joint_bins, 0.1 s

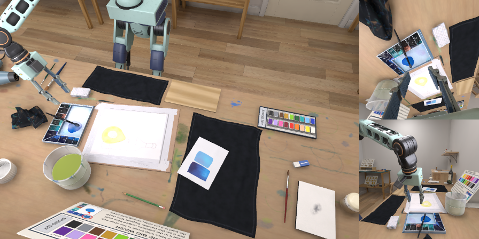R joints 9 56 -14 60 38 74 66, 669 -56 151, 6 42 -91, -99 12 -1, 58. Torso joints 326. Base. Camera 1142 615 936, -52 -17 -84, -28 96 -2

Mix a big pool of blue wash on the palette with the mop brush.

128 122 128 135 127 128 127 110 128 128 128 128
